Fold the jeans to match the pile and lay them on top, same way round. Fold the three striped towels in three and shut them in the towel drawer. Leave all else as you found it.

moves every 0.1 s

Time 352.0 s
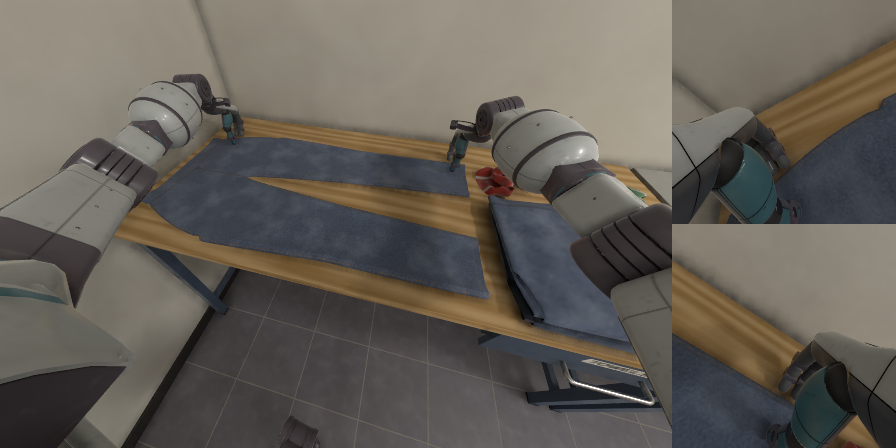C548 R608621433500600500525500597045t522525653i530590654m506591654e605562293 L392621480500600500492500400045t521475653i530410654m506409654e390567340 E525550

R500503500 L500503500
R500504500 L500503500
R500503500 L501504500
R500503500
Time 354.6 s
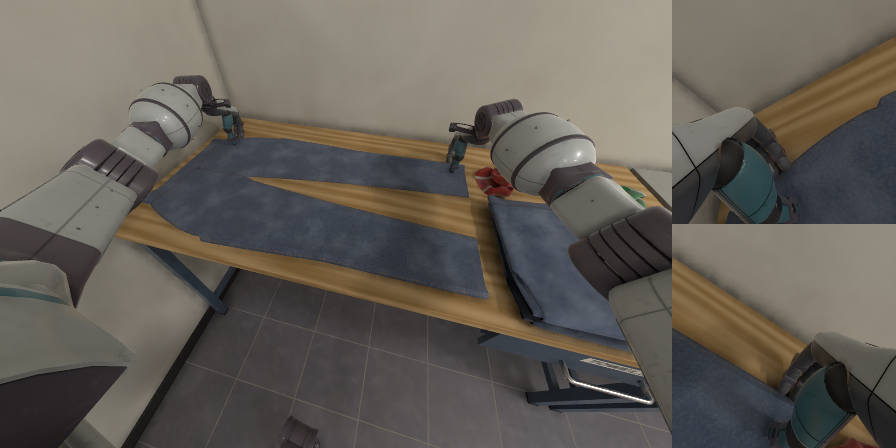C548 R608622432499600500525501597036t521529653i530586654m506585654e605564293 L392621479500600499492499400036t521470653i530414654m506415654e389568341 E525550

R500505499t500503500i500496500m500495500 L500506499t500495500i500504500m500505500
R500505499t500503500i500496500m500495500 L500506499t501495500i500504500m500505500
R500506498t500503500i500496500m500495500 L499506498t501494500i500504500m500505500
Rt500503500i500496500m500495500 Lt501494500i500504500m500505500
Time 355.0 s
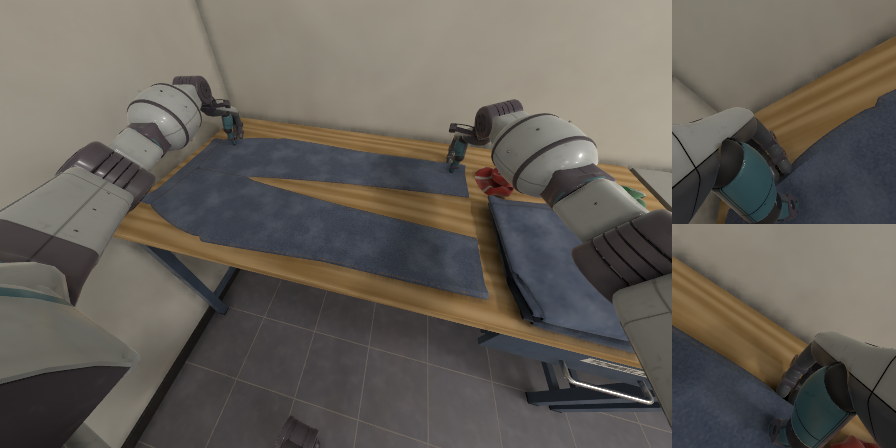C548 R608623431499600500525500597027t522532653i530581654m506579655e606564292 L392621478500600500492500400026t521466654i530419654m506421655e387569339 E525550

R500506499t500503500i500496500m500495500 L500506499t500494500i500504500m500505500
R500506499t500503501i500496500m500495500 L500506499t500494499i500504500m500505500
R500506498t500503501i500496500m500495500 L500506499t500493499i500504500m500505500
R500506498t500504500i500495500m500495500 L500506499t500493499i500504500m500506499
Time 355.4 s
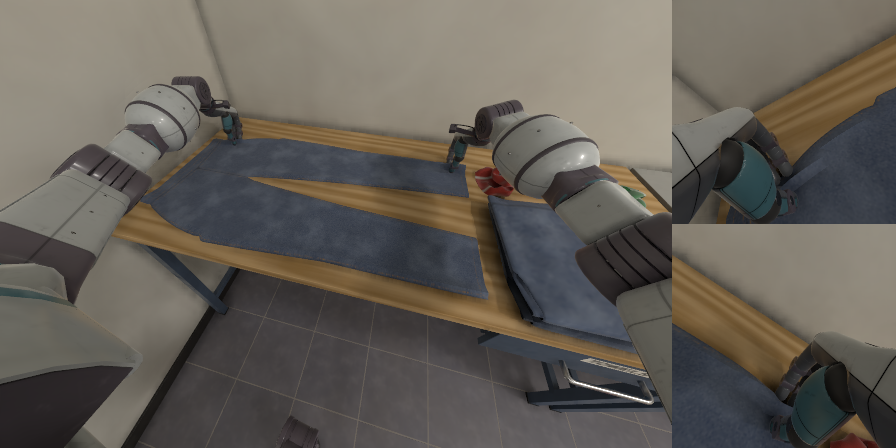C548 R608622430499600500525500597019t521536653i530577654m506574655e607564291 L392621477500600500492500400018t521463654i530423654m506426655e386569338 E525550

R500506498t500505500i500495500m500495500 L500506499t500499499i500505500m500506499
R500507498t500505500i500495500m500494500 L500506499i500505500m500506500
Ri500495500m500494500 L500506498t501500500i500505500m500505500
R500506499t500505500i500495500m500494500 L499506498t501501501i500506500m500506500
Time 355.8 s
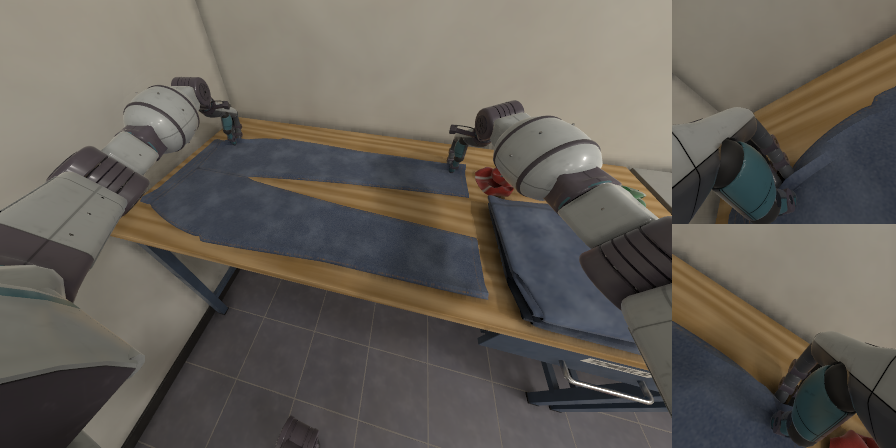C548 R608622429499600500525500597009t522540653i530572655m506568655e608565290 L392621476500600500492500400012t521461653i530427655m506431655e385570337 E525550

R500506498t500506500i500494500m500494500 L499506498i500506499m500507499
Rt500506500i500494500 Lt500501500i500507499m500507499
Rt500506499i500494499 Li500506500
R501507500t500503499i500496499m500497499
